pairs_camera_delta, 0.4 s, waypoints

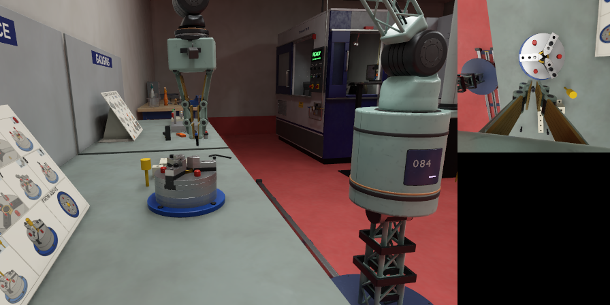R -92 -63 869, 2 97 23, -100 1 3, 12. Camera 307, -1 -98 -22

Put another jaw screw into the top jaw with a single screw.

position x=-32 y=+22 z=-122 rotation rx=-1.1 ry=-21.4 rz=-4.9 grip=-12
